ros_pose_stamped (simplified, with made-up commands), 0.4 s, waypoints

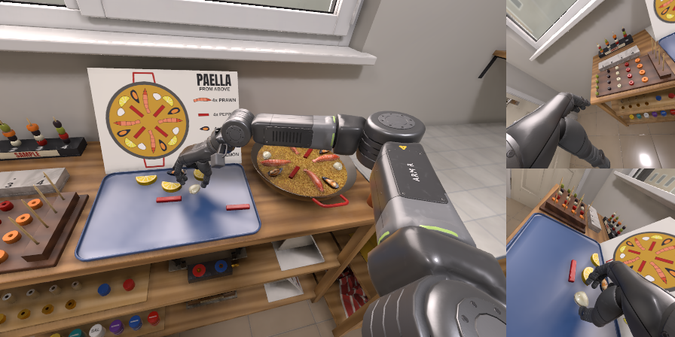R 560 -228 46, 5 5 -100, 74 66 7, 42, tips 15 18 125, 24 75 126, 6 76 126, -10 40 66, -21 39 60. L 444 401 240, 0 0 -100, -100 0 0, 96, tips 15 12 123, 21 -106 124, 4 -106 125, -13 -107 122, -28 -104 102. Base. Head -39 34. Camera 140 -54 482, 56 -52 -65, -62 -78 10
right_pose: {position: {x: 0.5603, y: -0.2281, z: 0.0458}, orientation: {x: 0.408, y: 0.912, z: 0.033, w: 0.014}}
right_gripper: {position: 0.0421}
right_thumb: {thumb_x: 0.0148, thumb_y: 0.0183, thumb_z: 0.1246}
right_index: {index_x: 0.0238, index_y: 0.0753, index_z: 0.1256}
right_middle: {middle_x: 0.0065, middle_y: 0.0755, middle_z: 0.1256}
right_ring: {ring_x: -0.0100, ring_y: 0.0400, ring_z: 0.0657}
right_little: {little_x: -0.0213, little_y: 0.0388, little_z: 0.0597}
left_pose: {position: {x: 0.4438, y: 0.4008, z: 0.2398}, orientation: {x: 0.707, y: -0.707, z: 0.000, w: 0.002}}
left_gripper: {position: 0.0960}
left_thumb: {thumb_x: 0.0151, thumb_y: 0.0120, thumb_z: 0.1231}
left_index: {index_x: 0.0211, index_y: -0.1057, index_z: 0.1242}
left_middle: {middle_x: 0.0040, middle_y: -0.1062, middle_z: 0.1253}
left_ring: {ring_x: -0.0125, ring_y: -0.1069, ring_z: 0.1215}
left_little: {little_x: -0.0281, little_y: -0.1044, little_z: 0.1022}
base: {forward: 0.0000, left: 0.0000, turn_left: 0.000}
head: {pan: -0.678, tilt: 0.586}

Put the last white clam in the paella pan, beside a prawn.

right_pose: {position: {x: 0.5600, y: -0.2292, z: 0.0239}, orientation: {x: 0.389, y: 0.917, z: 0.084, w: 0.036}}
right_gripper: {position: 0.0297}
right_thumb: {thumb_x: 0.0148, thumb_y: 0.0243, thumb_z: 0.1246}
right_index: {index_x: 0.0238, index_y: 0.0693, index_z: 0.1256}
right_middle: {middle_x: 0.0065, middle_y: 0.0695, middle_z: 0.1256}
right_ring: {ring_x: -0.0100, ring_y: 0.0400, ring_z: 0.0658}
right_little: {little_x: -0.0210, little_y: 0.0388, little_z: 0.0597}
left_pose: {position: {x: 0.4436, y: 0.3998, z: 0.2403}, orientation: {x: 0.707, y: -0.707, z: 0.000, w: 0.001}}
base: {forward: -0.0001, left: -0.0001, turn_left: 0.000}
head: {pan: -0.675, tilt: 0.586}
